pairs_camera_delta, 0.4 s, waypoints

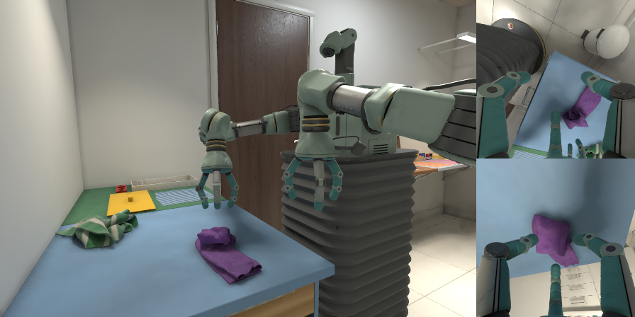R -58 129 690, 4 98 -17, 90 -11 -43, 64, tips 0 -40 147, 35 20 147, -35 20 147. L 176 88 555, 2 99 11, -15 11 -98, 90, tips 0 53 146, 46 -26 146, -46 -27 146. Base. Camera 1104, -2 -99 -11

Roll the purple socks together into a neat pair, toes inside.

R: position x=+0 y=+2 z=+0 rotation rx=+0.2 ry=-0.1 rz=-0.1 grip=-5 thumb thumb_x=+0 thumb_y=+4 thumb_z=+0 index index_x=-4 index_y=-2 index_z=+0 middle middle_x=+4 middle_y=-2 middle_z=+0 | L: position x=+0 y=+0 z=-1 grip=+1 index index_x=+1 index_y=-1 index_z=+0 middle middle_x=+0 middle_y=+0 middle_z=+0 | base forward=+0 left=+0 turn_left=+0.0
